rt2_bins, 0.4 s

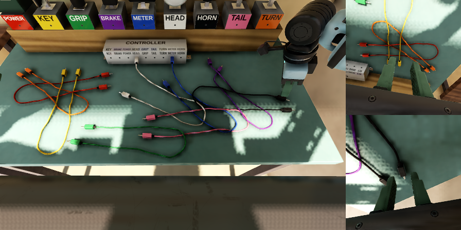R 523 -360 51, -11 -29 -95, 92 -38 1, 27. L 436 402 200, 31 -1 -95, 1 100 0, 27. Base. Head 0 60. Camera 193 0 458, 50 0 -87, 0 -100 0

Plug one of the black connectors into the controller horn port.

0 128 128 125 127 129 126 193 128 128 128 128 128 128 192 128 128 128 128 128
